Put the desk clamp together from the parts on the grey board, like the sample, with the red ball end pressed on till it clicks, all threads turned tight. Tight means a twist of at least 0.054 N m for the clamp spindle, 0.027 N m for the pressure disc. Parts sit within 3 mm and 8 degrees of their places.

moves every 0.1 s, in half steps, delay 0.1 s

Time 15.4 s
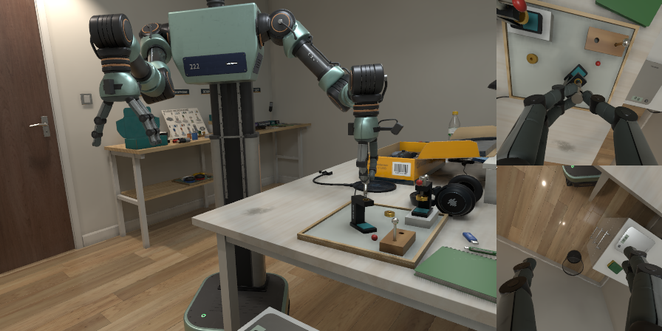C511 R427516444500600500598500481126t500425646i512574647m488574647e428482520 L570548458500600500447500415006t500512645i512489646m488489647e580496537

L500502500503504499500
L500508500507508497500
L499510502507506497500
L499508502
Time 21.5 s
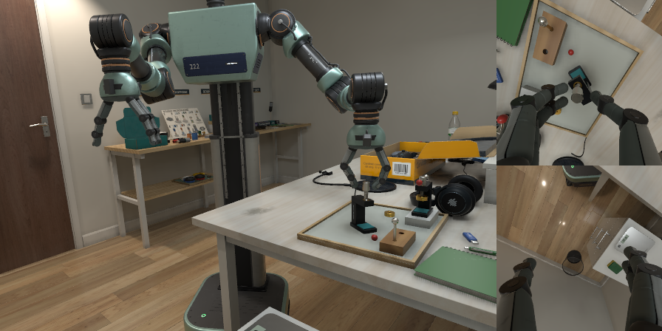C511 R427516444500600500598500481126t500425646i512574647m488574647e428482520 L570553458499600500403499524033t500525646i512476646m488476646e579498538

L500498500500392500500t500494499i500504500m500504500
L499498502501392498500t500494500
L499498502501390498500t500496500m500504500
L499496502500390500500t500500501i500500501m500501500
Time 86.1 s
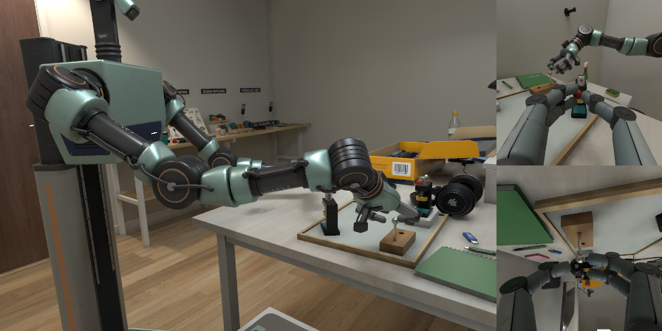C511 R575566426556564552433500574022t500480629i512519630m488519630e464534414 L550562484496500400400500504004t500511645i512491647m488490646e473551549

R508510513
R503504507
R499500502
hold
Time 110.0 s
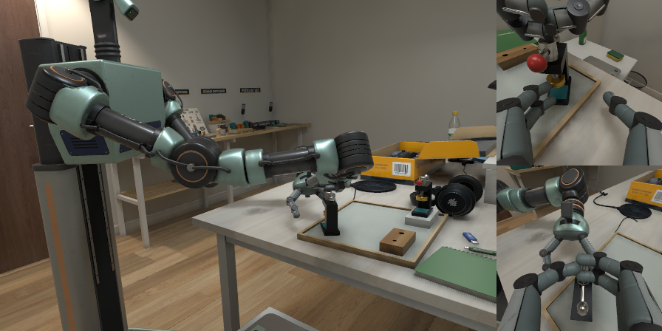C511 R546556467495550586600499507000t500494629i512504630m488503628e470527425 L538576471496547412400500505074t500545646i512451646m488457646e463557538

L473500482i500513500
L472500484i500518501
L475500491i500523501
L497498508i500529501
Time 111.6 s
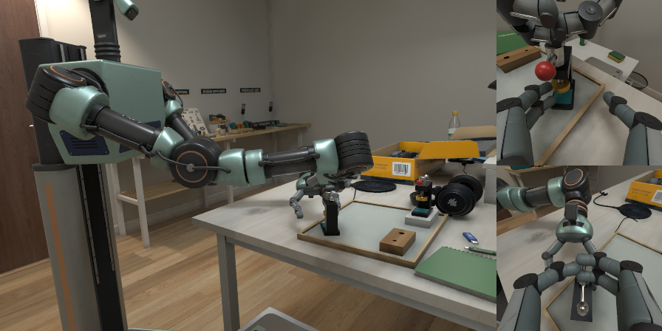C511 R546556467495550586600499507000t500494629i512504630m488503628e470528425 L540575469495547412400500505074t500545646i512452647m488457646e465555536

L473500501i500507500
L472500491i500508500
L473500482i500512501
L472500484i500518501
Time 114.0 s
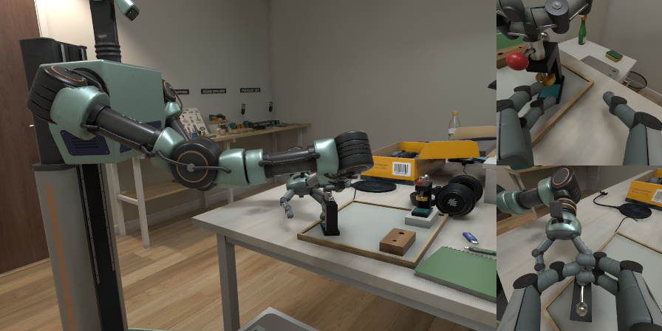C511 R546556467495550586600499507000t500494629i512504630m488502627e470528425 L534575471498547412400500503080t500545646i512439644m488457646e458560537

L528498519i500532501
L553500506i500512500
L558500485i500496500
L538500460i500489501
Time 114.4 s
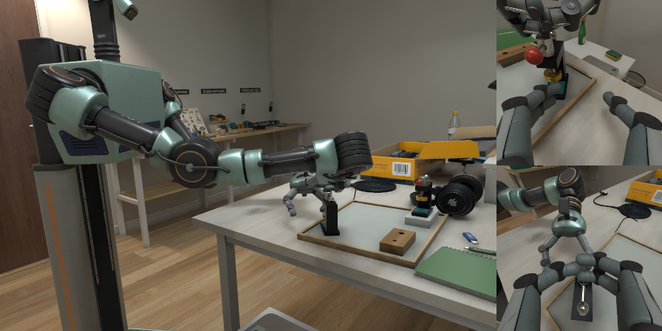C511 R546556467495550586600498506000t500494629i512504630m488503628e470528425 L538575473495546412400500505066t500545646i512467646m488457646e464557539

L515500448
L502498461
hold
L501500498
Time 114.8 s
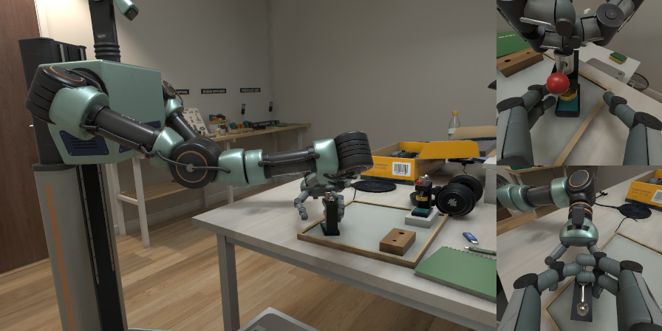C511 R546556467495550586600498507000t500494629i512504630m488503628e470528425 L543575465495547412400500506071t500545646i512457647m488457646e469552533

hold
L497500501
L491500503500498500500
L484500506
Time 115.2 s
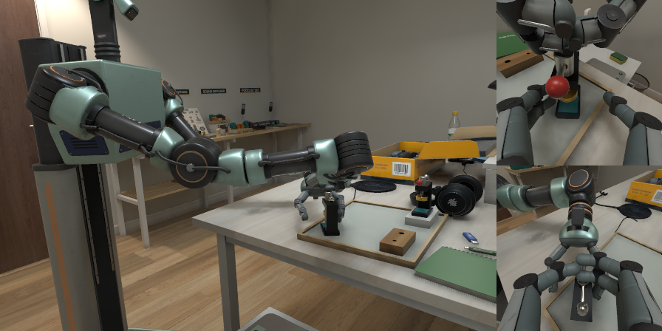C511 R546556467495550586600499507000t500494629i512504630m488503628e470528425 L543575465495547412400500505072t500545646i512457647m488457646e469552533

L486502515501498498500
L492502523
L489502524
L481500518i500504500
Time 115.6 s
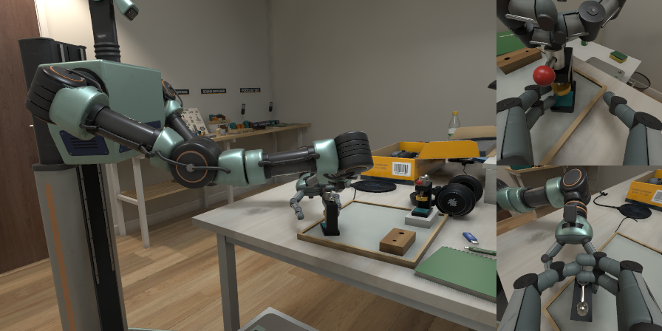C511 R546556467495550586600499507000t500494629i512504630m488503628e470528425 L541575468497547412400501504074t500545646i512453647m488457646e465555535

L475500510i500505499
L473500501
L473500490i500508500
L473500482i500512500
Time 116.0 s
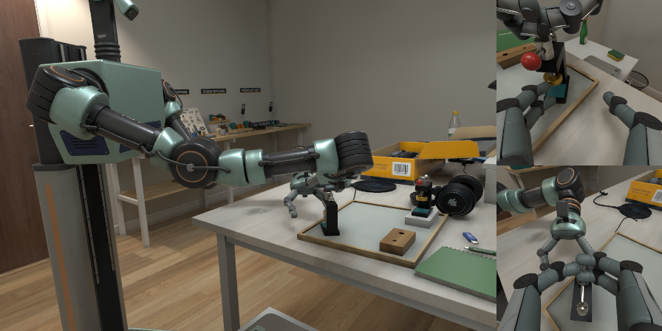C511 R546556467495550586600499507000t500494629i512504630m488502628e470528425 L537576471498547412400501503076t500545646i512448646m488457646e461559538

L474498485i500517501
L477498492i500523501
L500498507i500528501
L528498519i500529501
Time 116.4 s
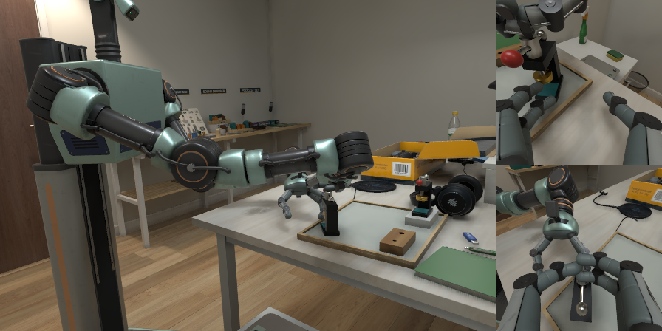C511 R546556467495550586600499507000t500494629i512504630m488502627e470528425 L533576472499547412400500501079t500545646i512442645m488457646e456561538

L554500509i500503501
L559500486i500493501
L539500459i500489501
L512500448
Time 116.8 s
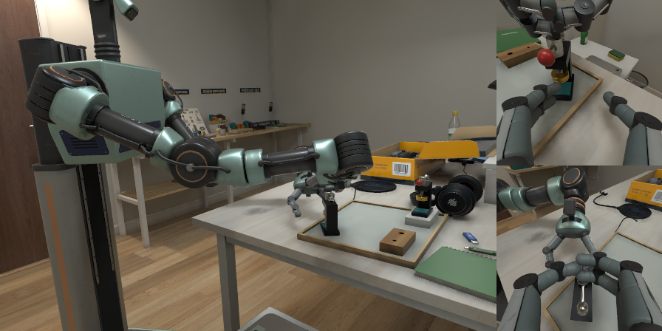C511 R546556467495550586600499507000t500494629i512504630m488503628e470527425 L542575472497547412400500504068t500545646i512463647m488457646e466555538

L490498465500500500500
L479496491
L483498508
L490500512
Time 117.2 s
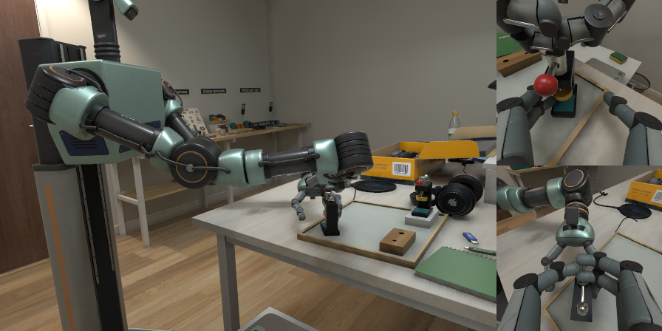C511 R546556467495550586600499507000t500494629i512504630m488503628e470528425 L541575465497547412400500504073t500545646i512454647m488457646e466555534

L496500514i500506499
L494502513
L492500512i500509499
L492500512i500510500
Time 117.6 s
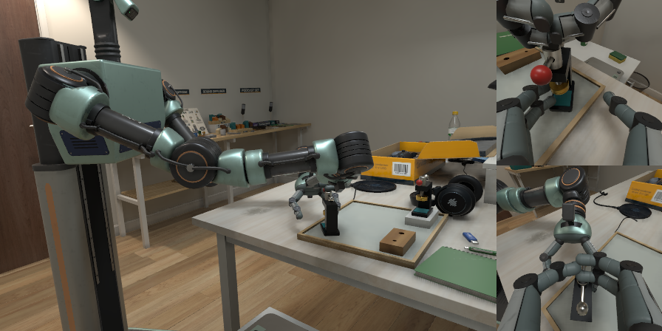C511 R546556467495550586600499507000t500494629i512504630m488502628e470528425 L540575468497547412400501504075t500545646i512450646m488457646e464556535

L507500514i500511500
L523500513i500511500
L528500497i500508500
L523500479i500499500
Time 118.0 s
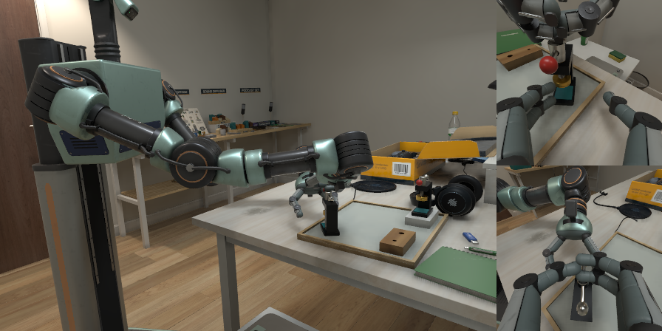C511 R546556467495550586600499507000t500494629i512504630m488503628e470528425 L542575471497547412400500504070t500545646i512459646m488457646e466555537

L507500467i500496501
L497498467i500495501
L493500478
L488500492i500498500
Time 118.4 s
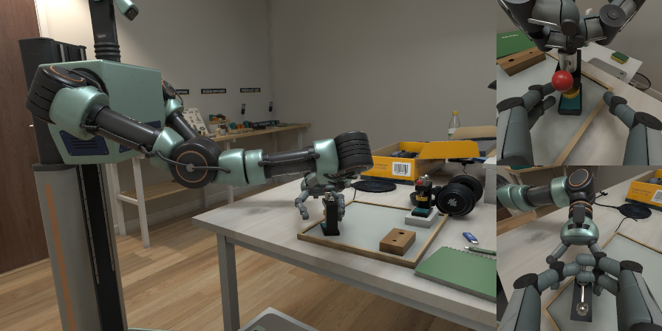C511 R546556467495550586600499507000t500494629i512504630m488503628e470528425 L544575465496547412400500504071t500545646i512458647m488457646e469553534

L483502503
L480500509
L488500511
L494500513
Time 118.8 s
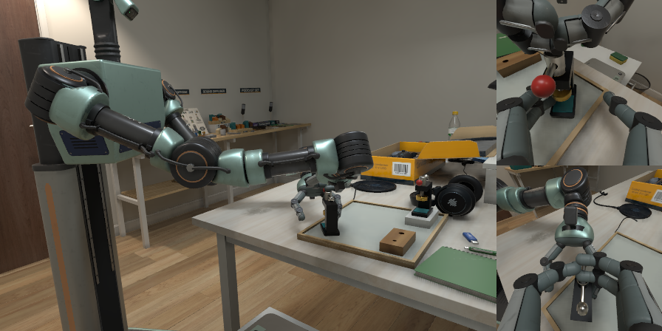C511 R546556467495550586600499507000t500494629i512504630m488502628e470528425 L541575465497547412400500504073t500545646i512453647m488457646e465555533

L496500514i500506500
L494500513i500507500
L491500513i500509500
L492500512i500510500
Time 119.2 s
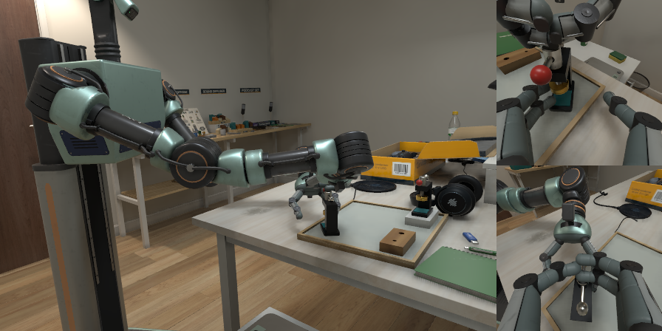C511 R546556467495550586600499507000t500494629i512504630m488502628e470528425 L540575468497547412400501504075t500545646i512450647m488457646e464556535

L508500513i500511500
L524500511i500511500
L528500497
L521500478i500499500
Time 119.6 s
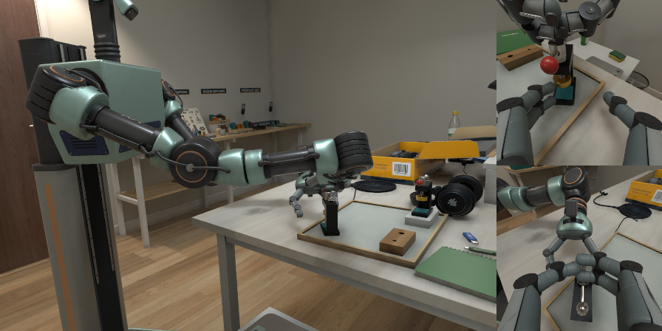C511 R546556467495550586600499507000t500494629i512504630m488503628e470528425 L542575471497547412400500504070t500545646i512459647m488457646e466555537

L507500467i500496500
L497498467i500495500
L493500478
L490500493
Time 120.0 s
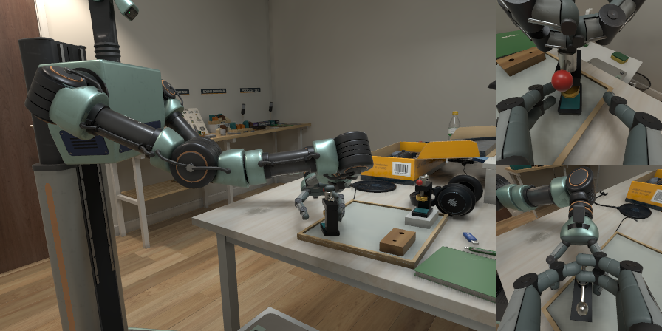C511 R546556467495550586600499507000t500494629i512504630m488502628e470528425 L544575465496547412400500504071t500545646i512458646m488457646e469553534

L483500503
L480500509
L486500510
L492502512
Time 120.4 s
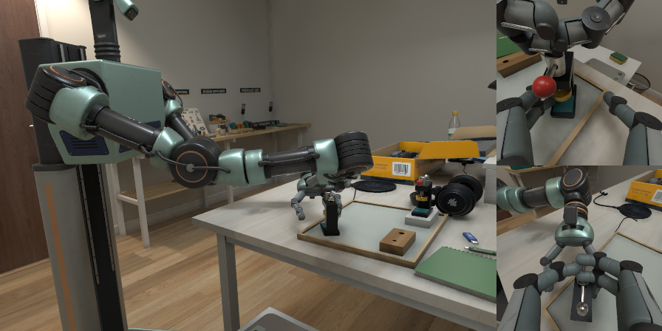C511 R546556467495550586600499507000t500494629i512504630m488502628e470528425 L541575465497547412400500504073t500545646i512454647m488457646e465555533

L496500514i500506500
L496500514i500508500
L492500512i500509500
L491500511i500510500
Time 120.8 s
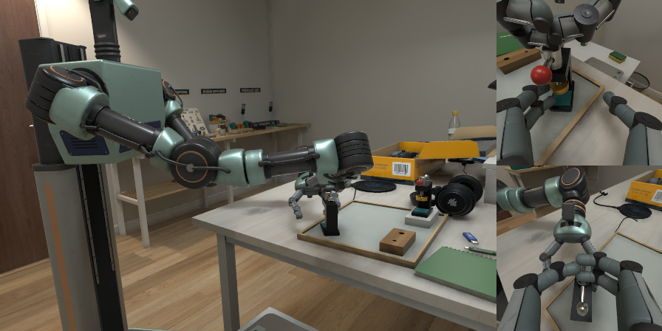C511 R546556467495550586600499507000t500494629i512504630m488502628e470528425 L540575468497547412400501504075t500545646i512450646m488457646e464556535

Li500511500
Li500511500
Li500511500
Li500511500
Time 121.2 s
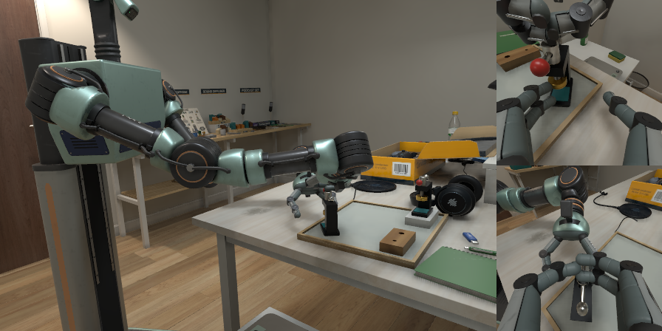C511 R546556467495550586600499507000t500494629i512504630m488502627e470528425 L539575470497547412400500503073t500545646i512453646m488457646e463557537

Li500512500
L501500498
L514500504i500511501
L526500505i500510501
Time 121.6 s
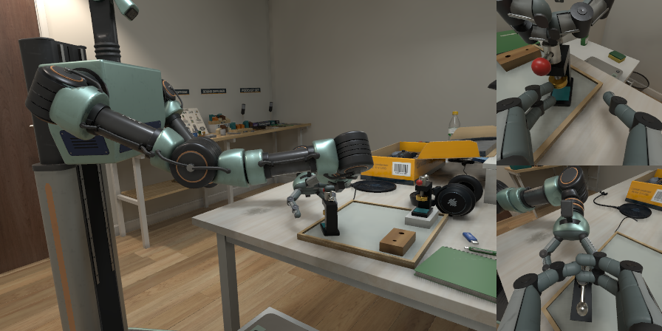C511 R546556467495550586600499507000t500494629i512504630m488502627e470528425 L539575470497547412400500503072t500545646i512456646m488457646e464557537

L527500491
L520500477i500497500
L505500467i500493500
L497500467i500492500
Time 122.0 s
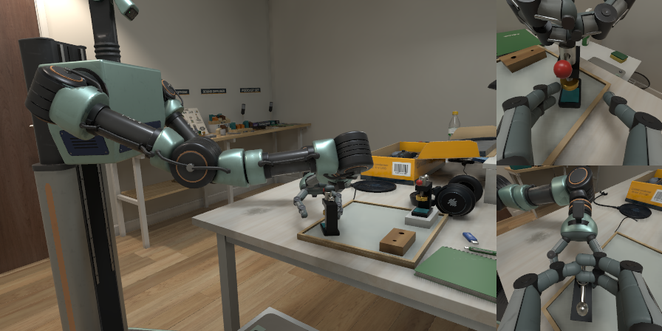C511 R546556467495550586600499507000t500494629i512504630m488502628e470528425 L544575468496547412400500504068t500545646i512465647m488457646e469553536

L491500480
L488500497
L481500507
L479500510
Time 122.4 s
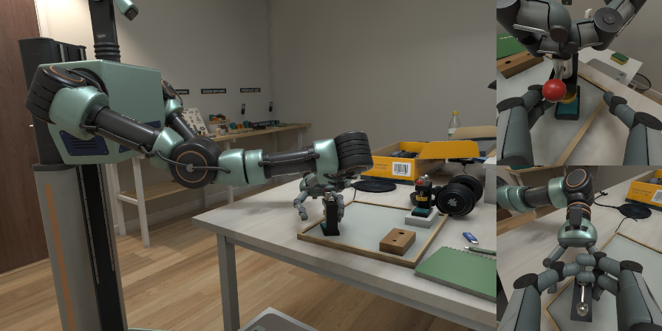C511 R546556467495550586600499507000t500494629i512504630m488502628e470528425 L543575464496547412400500504071t500545646i512457647m488457646e467553533

L486500510
L494500513
L496500514i500507499
L494502513i500509499
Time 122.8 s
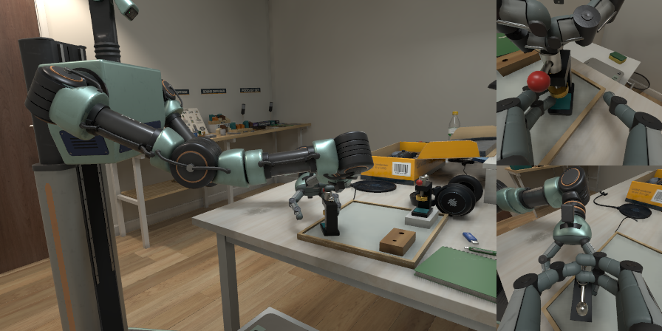C511 R546556467495550586600499507000t500494629i512504630m488502627e470528425 L540575466497547412400501504075t500545646i512450647m488457646e465556534

L492502512i500511499
L491500511i500512500
Li500513500
Li500514500
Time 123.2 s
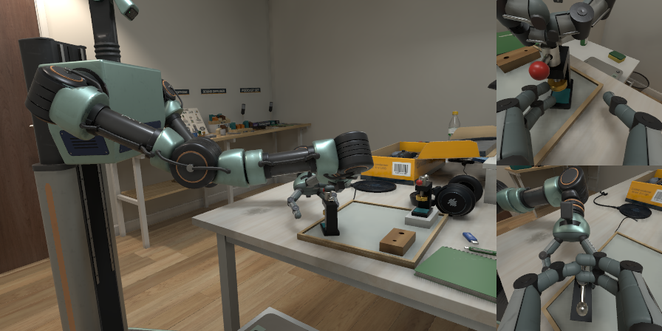C511 R546556467495550586600499507000t500494629i512504630m488502627e470528425 L539575469497547412400501504075t500545646i512450646m488457646e463557536

Li500515500
Li500516499
L502500501i500516499
L516500508i500517499
L526500508i500516499
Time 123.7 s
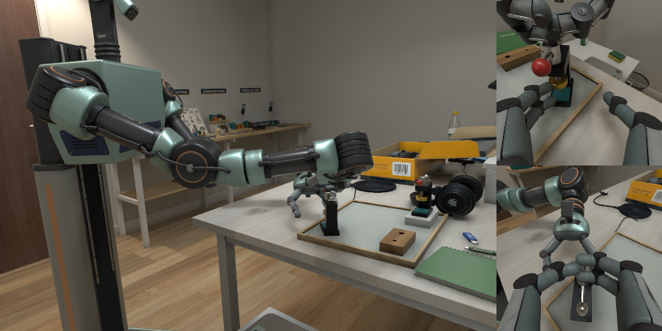C511 R546556467495550586600499507000t500494629i512504630m488502627e470528425 L540575470497547412400500504072t500545646i512455646m488457646e464557537

L528500494i500510500
L518500476i500496501
L506500466i500490501
L496500469i500489501
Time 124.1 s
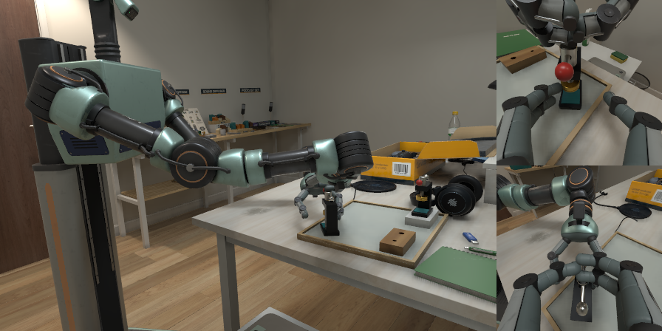C511 R546556467495550586600499507000t500494629i512504630m488502627e470528425 L544575467496546412400500504067t500545646i512465646m488457646e469553536

L492500483
L489500495
L482500505
L479500510
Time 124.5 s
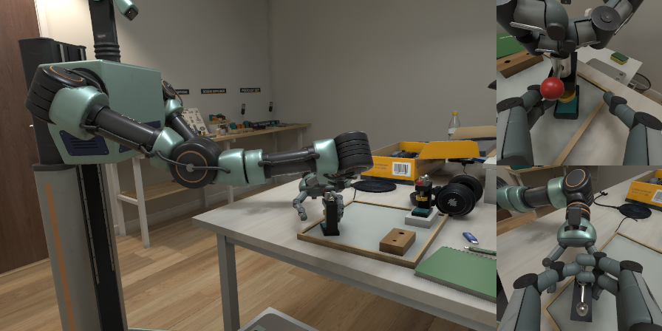C511 R546556467495550586600499507000t500494629i512504630m488502627e470528425 L542575464497547412400500504072t500545646i512457647m488457646e467553533

L485500512
L492500512
L496500514i500508500
L495502516i500510500
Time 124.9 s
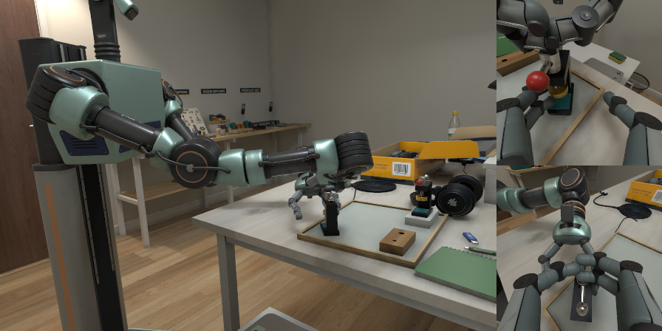C511 R546556467495550586600499507000t500494629i512504630m488502627e470528425 L540575466497547412400501504076t500545646i512449647m488457646e464556534

L493502514i500511499
L491500511i500513499
Li500514499
Li500515499
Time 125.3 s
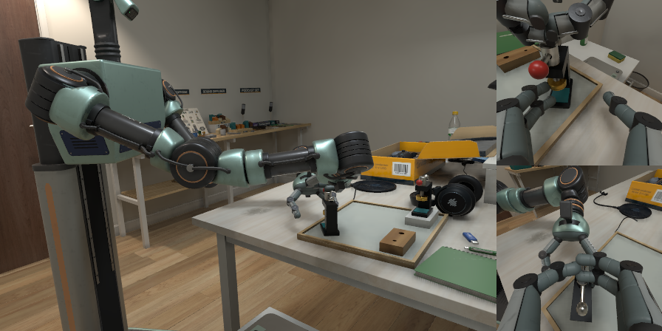C511 R546556467495550586600499507000t500494629i512504630m488502627e470528425 L539575469497547412400500504075t500545646i512449646m488457646e463557536

Li500516500
L497500498i500516500
L500500500i500517500
L507500507i500517500
R494518498 L513500513i500517499
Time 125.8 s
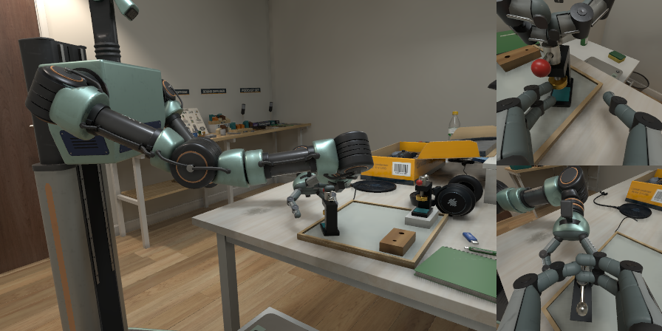C511 R546556467495550586600499507000t500494629i512504630m488502627e470528425 L539575470497547412400500503073t500545646i512454646m488457646e463557537

R494512498 L515500522
R494504498 L511496534i500507499
R494496498 L507486555i500494501
R494484494t500500499m500501502 L502474570i500489501
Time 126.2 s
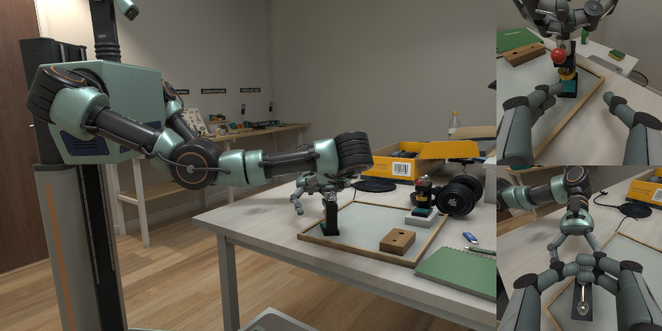C511 R546556467495550586600500506000t500494629i512504630m488503629e470528425 L542575476496547412400500504066t500545646i512469645m488457646e466556540

R495466485t500493501i500507501m500508502 L500460574i500488501
R496452469t500483501i500518501m500519502 L498452565
R493450448t500479501i500523500m500523501 L498458547
R494454439t500483500i500519500m500519500 L499472528
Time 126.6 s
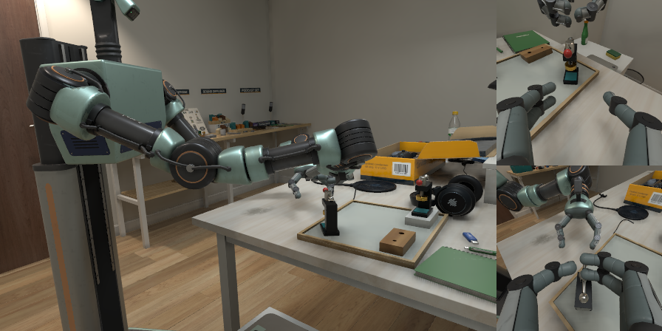C511 R546548462494550586600500506012t500484630i512513631m488513631e470527423 L543566491497547412400500504071t500545646i512457647m488457646e467555551

R497468446
R496480462 L499496502
R495490485
hold
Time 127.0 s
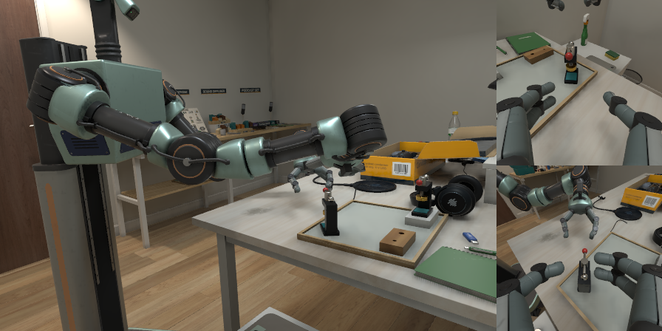C511 R545543452494550586600501506039t500471630i512528631m488528631e471524417 L543564493496547412400500504072t500545646i512456647m488457646e468555555

hold
hold
hold
hold
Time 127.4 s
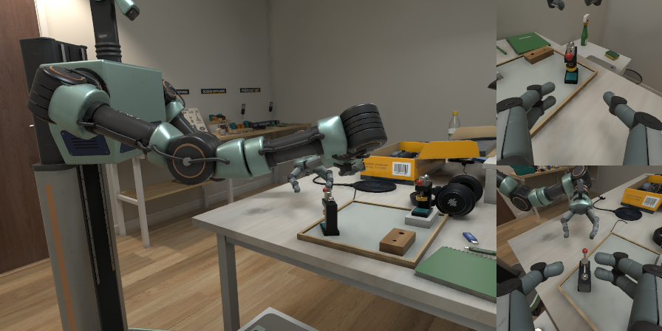C511 R545542452494550586600501506040t500471630i512528631m488528631e471523417 L543564493496547412400500504072t500545646i512456647m488457646e468555555

L497498501
hold
hold
L497498501
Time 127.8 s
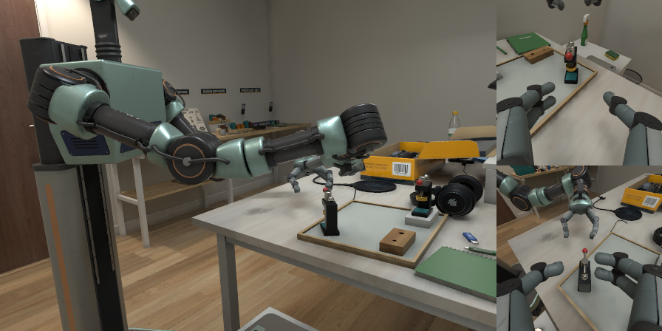C511 R545542452494550586600501506040t500471630i512528631m488528631e471524417 L543564493496547412400500504072t500545646i512456647m488457646e468555555

done
